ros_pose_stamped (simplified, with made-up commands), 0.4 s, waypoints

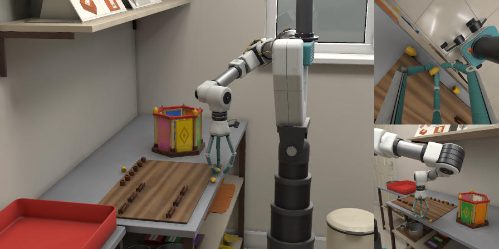R 307 -223 19, 0 0 -100, -33 94 0, 22, tips 0 -16 201, 18 10 199, -13 9 200. Base. Camera -195 1854 793, 28 -92 -27, -96 -29 -1
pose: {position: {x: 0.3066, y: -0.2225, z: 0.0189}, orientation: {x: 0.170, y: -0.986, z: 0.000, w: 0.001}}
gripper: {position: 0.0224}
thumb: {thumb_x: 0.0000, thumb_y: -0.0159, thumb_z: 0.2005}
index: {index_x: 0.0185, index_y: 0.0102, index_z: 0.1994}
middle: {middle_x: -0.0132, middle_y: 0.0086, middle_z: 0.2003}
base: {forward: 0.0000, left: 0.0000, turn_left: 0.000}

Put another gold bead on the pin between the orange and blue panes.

pose: {position: {x: 0.3521, y: -0.2351, z: 0.0558}, orientation: {x: 0.312, y: -0.945, z: 0.072, w: 0.060}}
gripper: {position: 0.0076}
thumb: {thumb_x: 0.0000, thumb_y: -0.0114, thumb_z: 0.1996}
index: {index_x: 0.0186, index_y: 0.0102, index_z: 0.1993}
middle: {middle_x: -0.0079, middle_y: 0.0016, middle_z: 0.1981}
